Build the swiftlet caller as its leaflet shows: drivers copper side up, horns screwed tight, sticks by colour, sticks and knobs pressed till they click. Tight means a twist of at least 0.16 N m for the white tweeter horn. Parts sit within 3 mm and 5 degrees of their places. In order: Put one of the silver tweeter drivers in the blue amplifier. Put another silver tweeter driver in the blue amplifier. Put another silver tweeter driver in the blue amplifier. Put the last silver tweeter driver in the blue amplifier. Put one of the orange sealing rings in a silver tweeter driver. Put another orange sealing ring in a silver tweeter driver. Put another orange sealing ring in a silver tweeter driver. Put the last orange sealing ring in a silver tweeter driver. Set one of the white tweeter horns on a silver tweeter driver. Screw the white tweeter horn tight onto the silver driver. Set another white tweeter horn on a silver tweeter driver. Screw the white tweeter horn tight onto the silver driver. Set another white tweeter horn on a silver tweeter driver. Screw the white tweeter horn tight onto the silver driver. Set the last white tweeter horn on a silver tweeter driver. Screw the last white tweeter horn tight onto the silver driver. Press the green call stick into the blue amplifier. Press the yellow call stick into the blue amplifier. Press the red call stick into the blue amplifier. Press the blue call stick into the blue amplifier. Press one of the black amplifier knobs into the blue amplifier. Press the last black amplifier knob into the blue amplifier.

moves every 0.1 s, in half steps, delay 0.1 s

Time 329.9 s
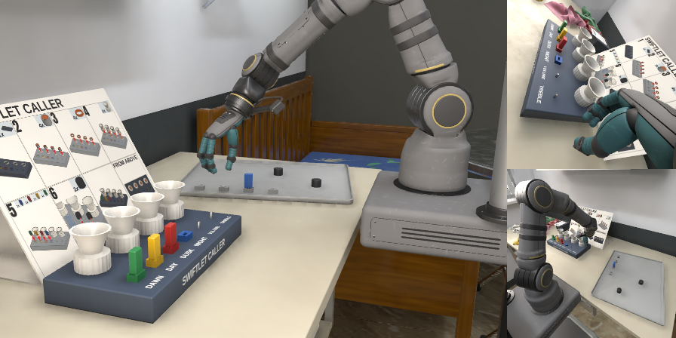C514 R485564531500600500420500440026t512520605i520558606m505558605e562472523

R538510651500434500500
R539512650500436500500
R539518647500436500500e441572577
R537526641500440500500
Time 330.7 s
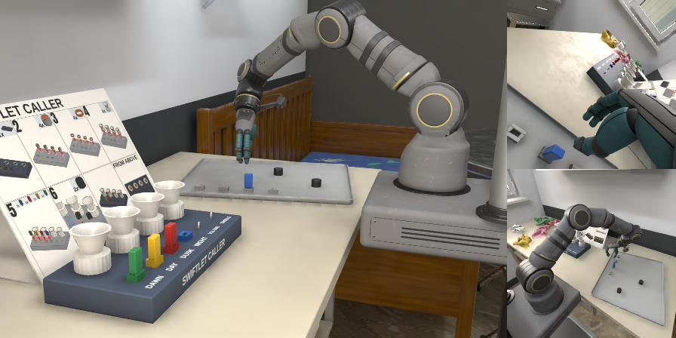C514 R497570578500600500479500402026t512520605i520558606m505558605e545493548

hold
R501506504
hold
hold
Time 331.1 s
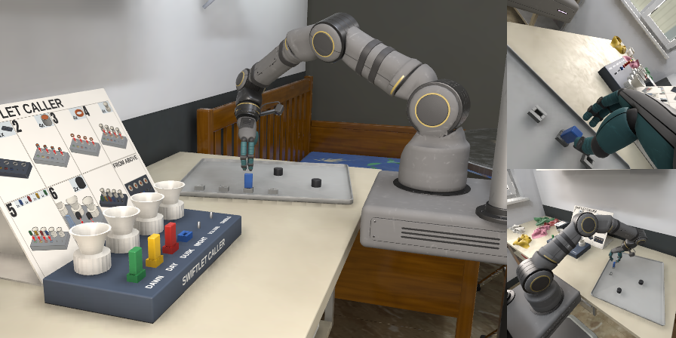C514 R498575582500600500486500401026t512520605i520558606m505558605e543498552

hold
hold
R500498497
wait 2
R500500500
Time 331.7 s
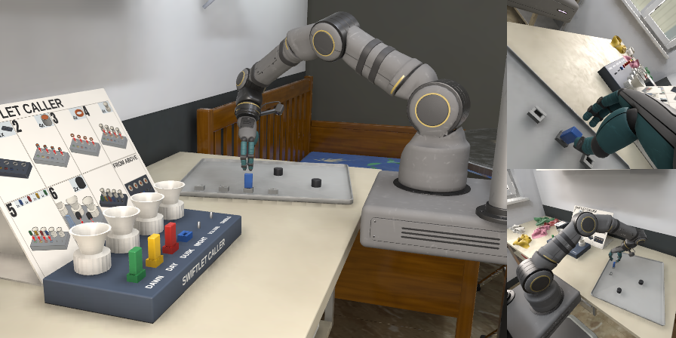C514 R498575582500600500486500401026t512520605i520558606m505558605e543498552

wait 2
R501510501500498500500
R501522501500496500500
R501532501
R500534500t500504500i500496500m500497500
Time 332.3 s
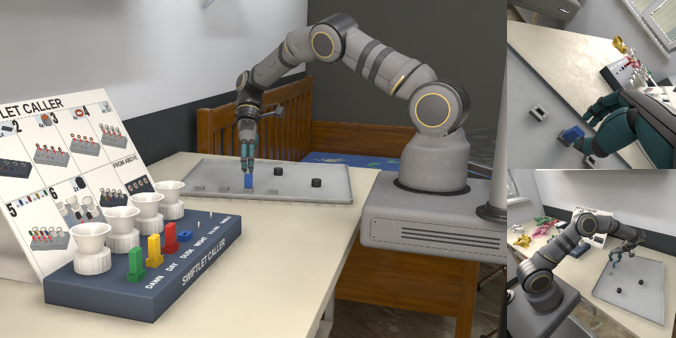C514 R498577582500600500487500401026t512520605i520558606m505558605e543499552

R500528500t500506500i500494500m500495500
R500522500i500494500
Rt500505500i500494500m500495500
R500506500t500505500i500494500m500495500
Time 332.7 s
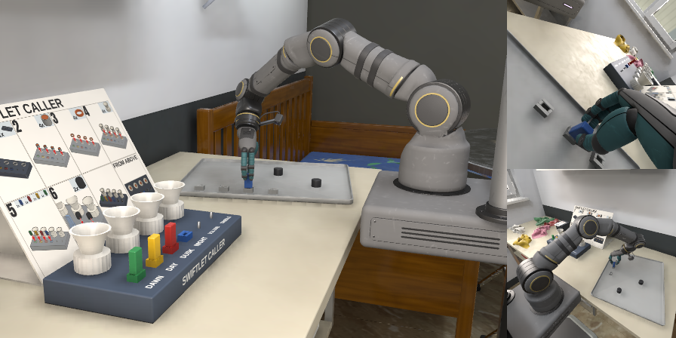C514 R498582582500600500488500401016t512525605i520553606m505554605e542501553

Rt500505500i500493500m500495500
Rt500505500i500493500m500495500
Rt500503499i499497499m500499499
R500496500t501509497i498495497m500497498
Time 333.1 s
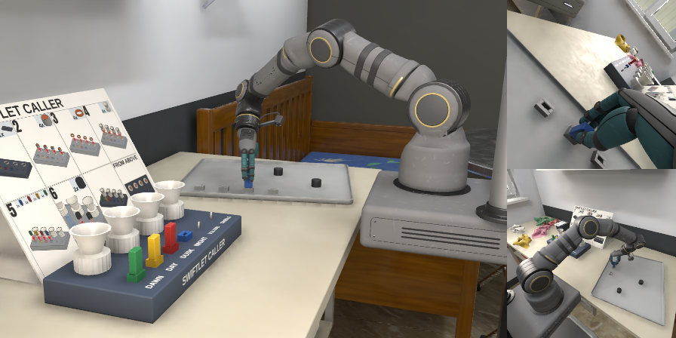C514 R498582582500600500488500401009t512527605i521548607m505550606e542501553

R499476496500502500500t502514494i498494496m500495497
R496450484500508500500t502515495i499493497
R489434450500524500500i499492497m500494497
R479432410500542500500e526414429
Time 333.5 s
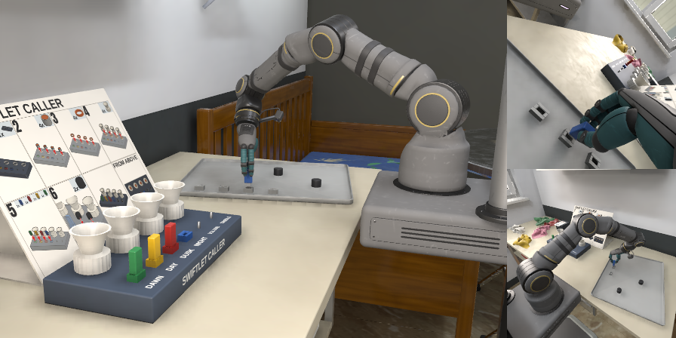C514 R498578581500600500485500401007t512529604i520548606m505550605e543499552

R470444377500558500500
R468456360499566499500
R466468353499570499500
R467474350499572499500
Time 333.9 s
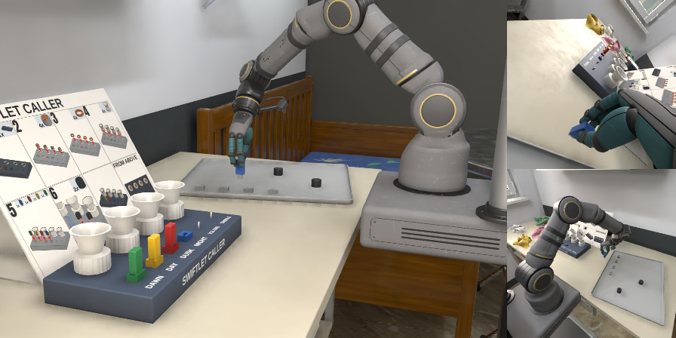C514 R493569561500600501454500411007t512529604i521548606m506550605e548484539

R465480349500574500500
R465482349499574501500
R465482349499572501500
R465482352500572500500
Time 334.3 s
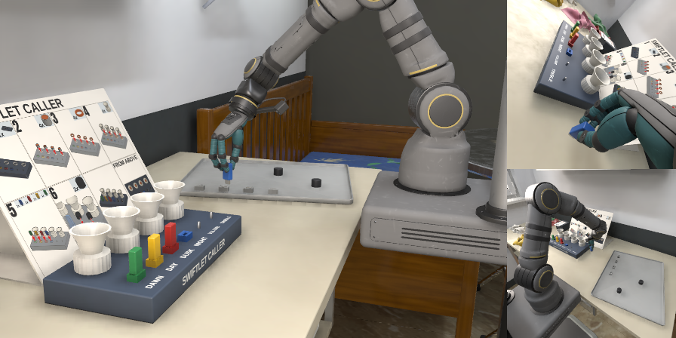C514 R486565536500600500421500438007t512529604i521548606m506550605e559473526

R468482363500566500500
R471484376500560500500
R474486387499556501500
R472490392499554501500e510510411
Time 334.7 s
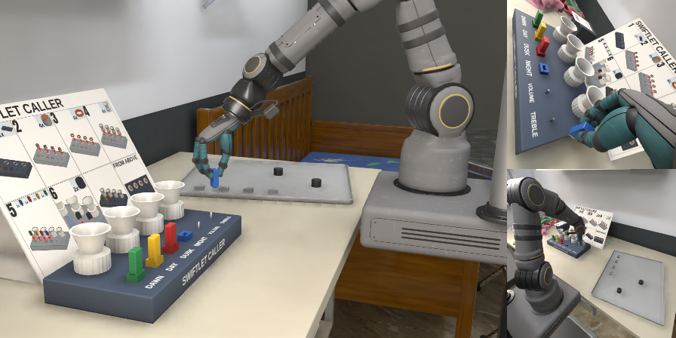C514 R481563513501600500404501471007t512529604i521548605m506550605e567469518

R472492392499554501500e509524379
R471492387501554501500
R470496380501556501500
R469504376503558503500
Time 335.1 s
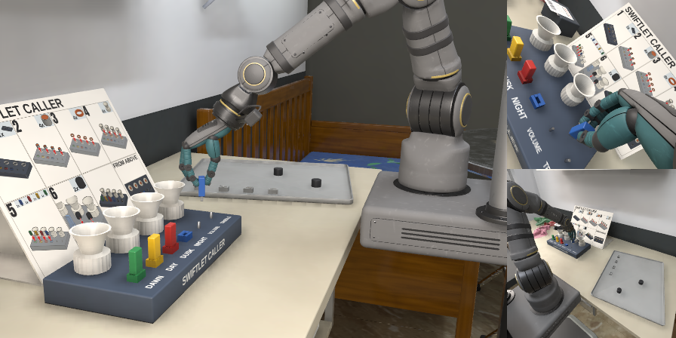C514 R476562495502600500400502502007t512529604i521548605m506550605e568473500

R475522395501550504500t503514495
R484536422500536503500
R491534459499522501500
R498520483499510501500
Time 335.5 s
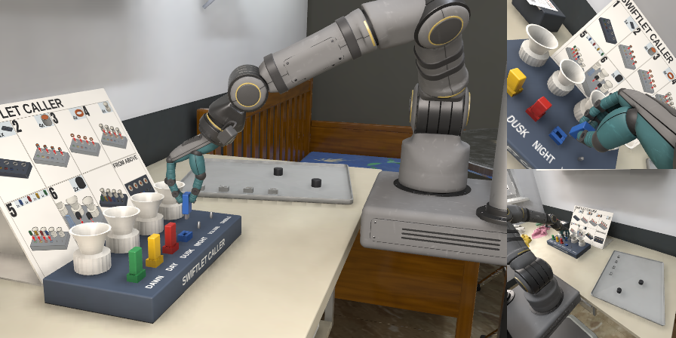C514 R472566478501600500404500528007t513529604i521548606m506549605e570487476

hold
hold
R500500503
hold
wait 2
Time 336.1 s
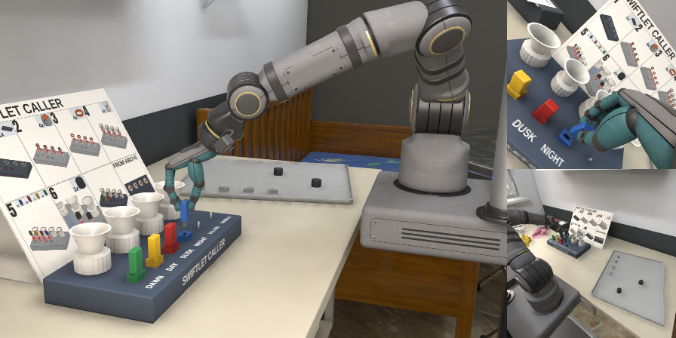C514 R472568477500600500405500531007t513529604i521548606m506549605e570491473

R498498504
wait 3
R499498501500508497500
R497500500502514496500
R497504500502514496500
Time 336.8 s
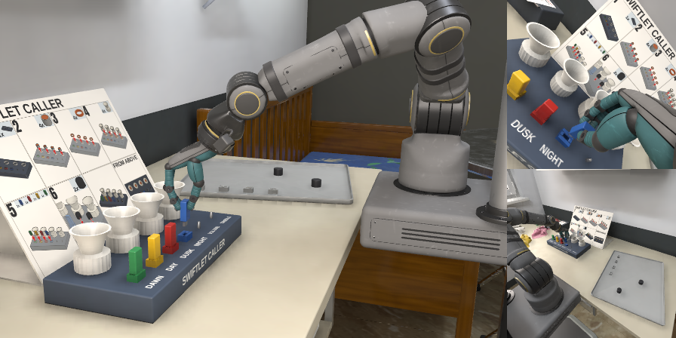C514 R471567477500600500405500532007t513529604i521548606m506549605e570491473

R497508500
R500512503
R500514503
R500514503
